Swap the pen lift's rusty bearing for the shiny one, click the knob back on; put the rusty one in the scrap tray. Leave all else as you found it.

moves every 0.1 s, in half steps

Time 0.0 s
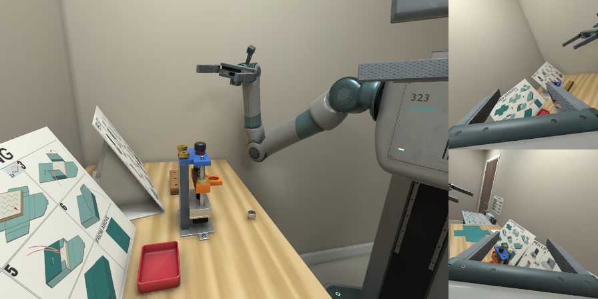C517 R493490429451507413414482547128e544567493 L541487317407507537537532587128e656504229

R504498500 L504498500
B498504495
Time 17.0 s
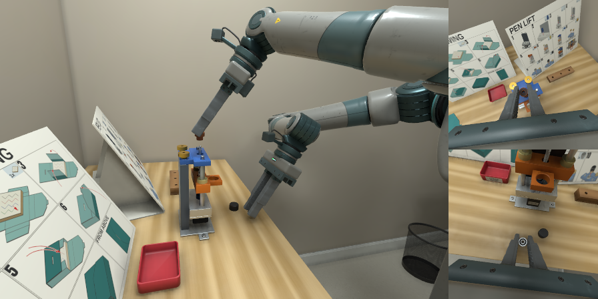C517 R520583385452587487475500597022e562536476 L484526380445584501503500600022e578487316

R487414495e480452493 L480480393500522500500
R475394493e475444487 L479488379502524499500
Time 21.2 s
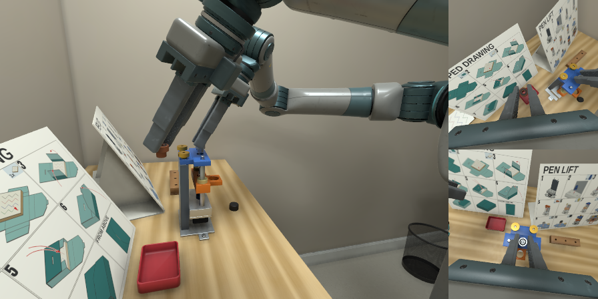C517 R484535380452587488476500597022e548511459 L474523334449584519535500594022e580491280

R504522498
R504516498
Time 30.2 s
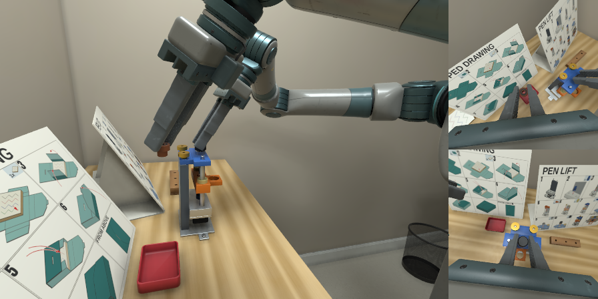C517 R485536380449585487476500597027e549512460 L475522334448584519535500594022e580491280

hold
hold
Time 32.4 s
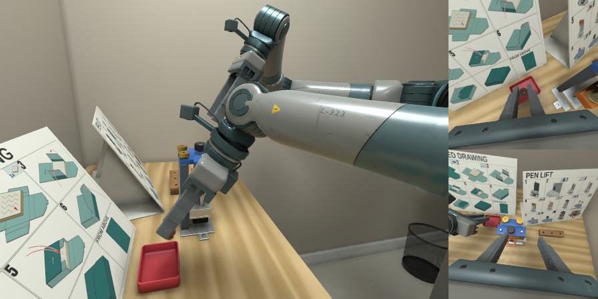C517 R494520395449585490481500598080e554501472 L475566338445584505510500600022e579513281

R527474547499504498500 L504518498
R516484528
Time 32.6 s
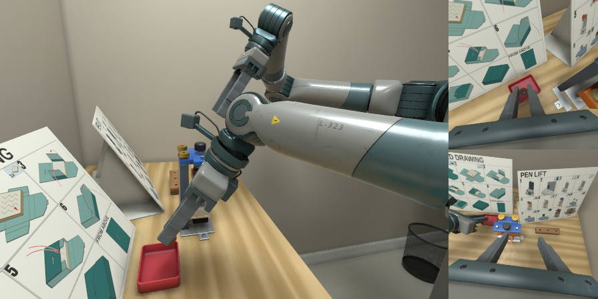C517 R496517400449585490482500598080e556500476 L475568338445584505510500600022e579515281

R507490512502502499500
hold
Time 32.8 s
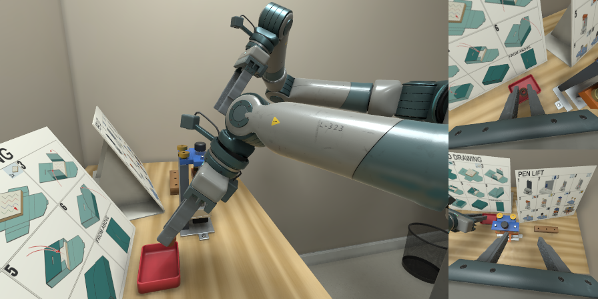C517 R497516402449586491483500599080e557499477 L475568338445584505510500600022e579515281

hold
hold
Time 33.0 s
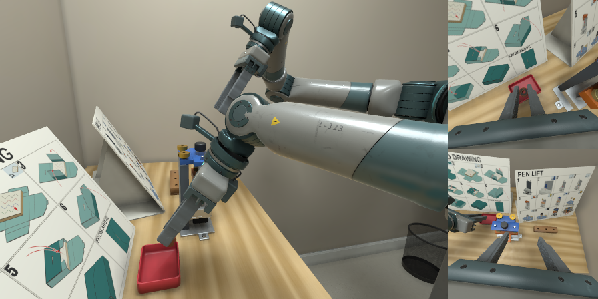C517 R497516402449586491483500599080e557499477 L475568338445584505510500600022e579515281

R504498498 L489514500
L479534502
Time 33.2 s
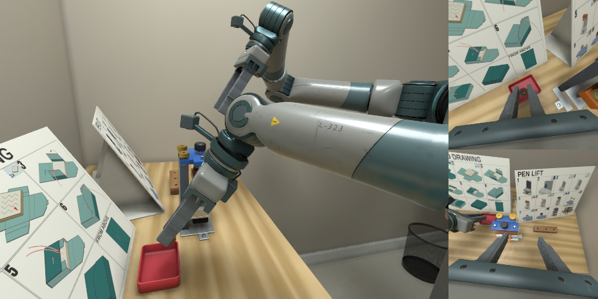C517 R497516402449586492483500599080e557499477 L474569338445584505510500600022e579515282

L475546502
L479546502
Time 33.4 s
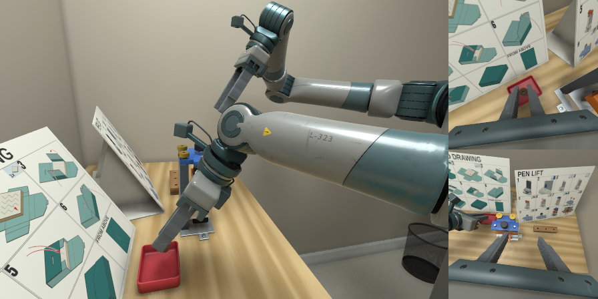C517 R497516402449586492483500599080e557499477 L472573339446584505510500600022e578518285

L487538499
L496534500
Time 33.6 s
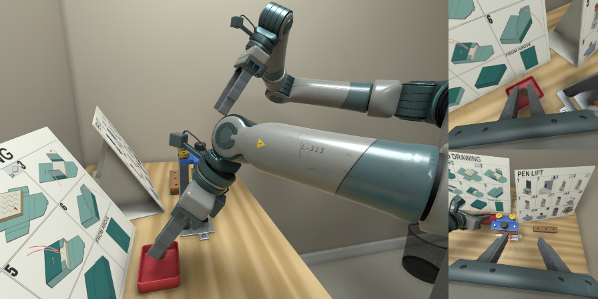C517 R497516402449586492483500599080e557499477 L470577339446584505510500600022e578520288

L499532498
L502530499
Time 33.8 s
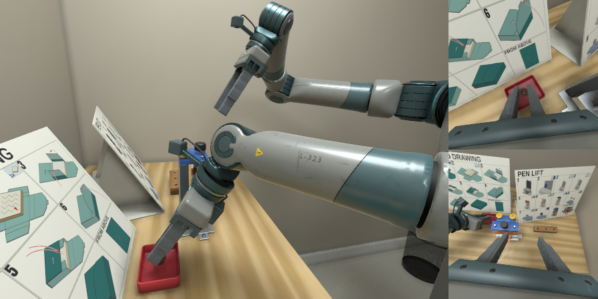C517 R497516402449586492483500599080e557499477 L470580339445584505510500600022e579521288

L502518499
L504508500
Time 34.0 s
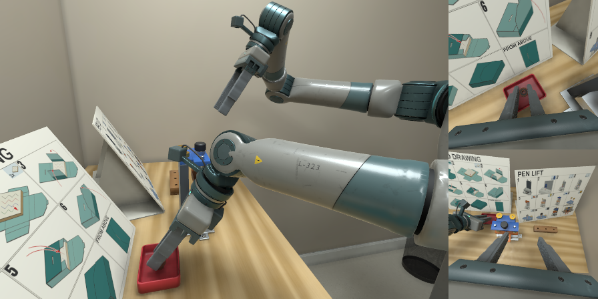C517 R497516402449586492483500599080e557499477 L469583339445584505510500600022e579523289

hold
hold
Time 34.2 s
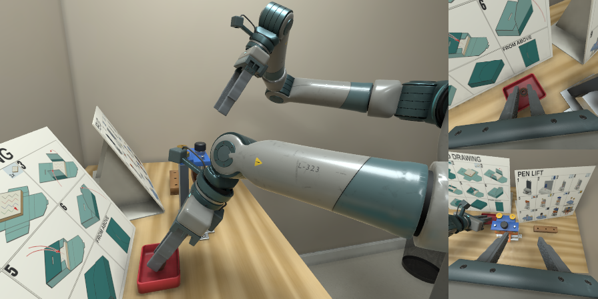C517 R497516402449586492483500599080e557499477 L470583339445584505510500600022e579523289

hold
L504498498500500500510
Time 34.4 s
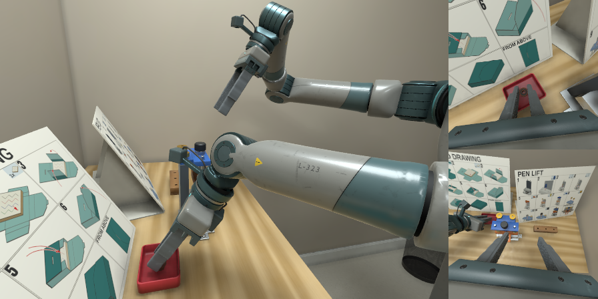C517 R497516402449586492483500599080e557499477 L470583339445584505510500600025e579523289

hold
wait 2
L502492499
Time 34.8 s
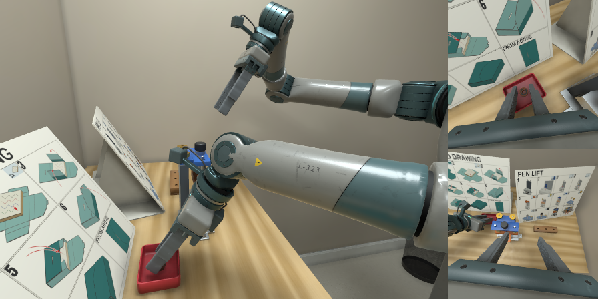C517 R497516402449586492483500599080e557499477 L470583339445584505510500600032e579523289

L502472499
L504448498500500500508
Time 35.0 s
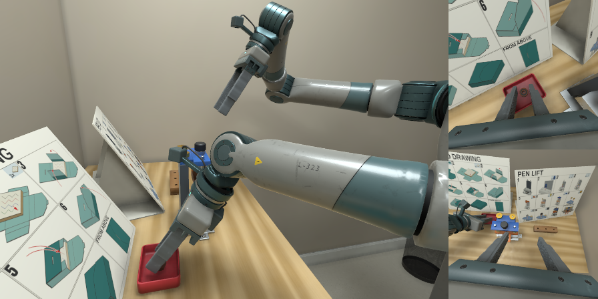C517 R497516402449586492483500599080e557499477 L470582339445584505510500600032e579522289

L508426499
L513414499500500500513
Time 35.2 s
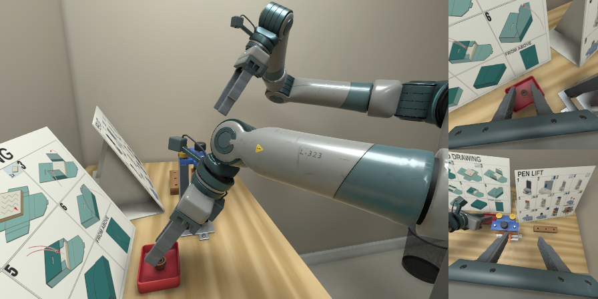C517 R497516402449586492483500599080e557499477 L470576339445584505510500600040e578519288

L518404497
L520398496500500500507
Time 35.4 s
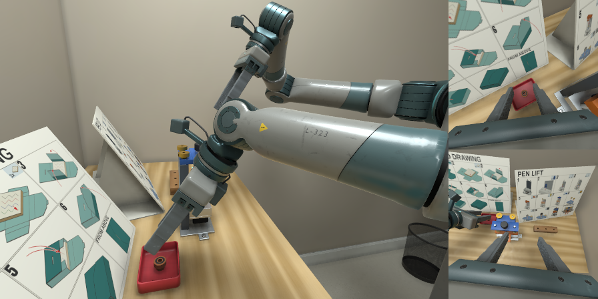C517 R497516402449586492483500599080e557499477 L471568339445584505510500600053e578515286

L520408496
L517428499
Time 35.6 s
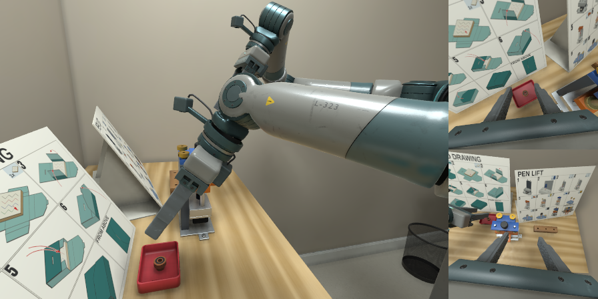C517 R497516402449586492483500599080e557499477 L473559339445583505510500600060e578511284

L512458497
hold
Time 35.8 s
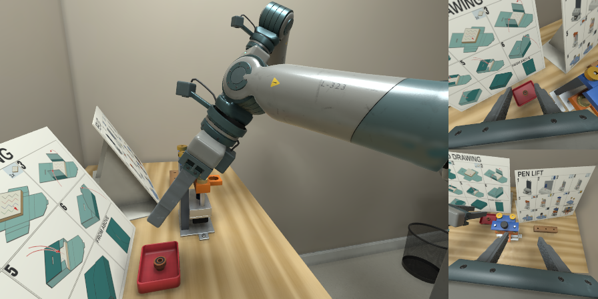C517 R497516402449586492483500599080e557499477 L473555339445583505510500600060e578508283

L504494498
hold
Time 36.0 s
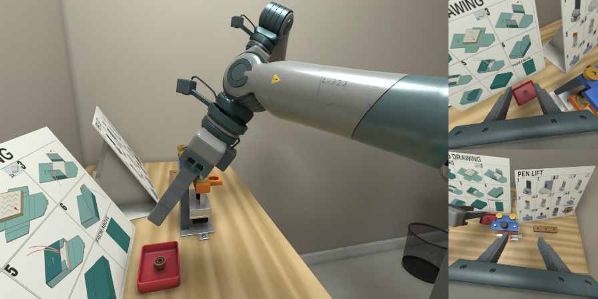C517 R497516402449586492483500599080e557499477 L474554338445584505510500600060e578508283

hold
hold
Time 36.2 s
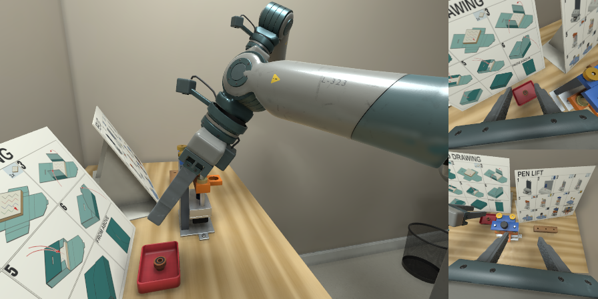C517 R497516402449586492483500599080e557499477 L474554339446584505510500600060e578508283

hold
hold
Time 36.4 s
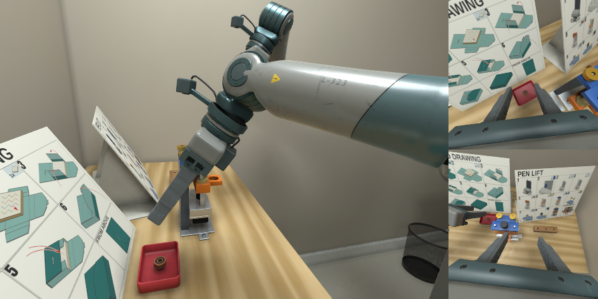C517 R497516402449586492483500599080e557499477 L474554339445584505510500600060e578508283

hold
hold
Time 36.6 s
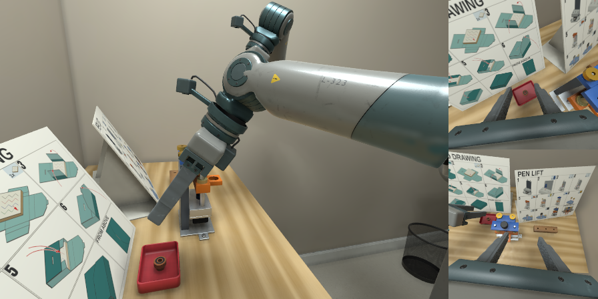C517 R497516402449586492483500599080e557499477 L474554339445584505510500600060e578508283

done
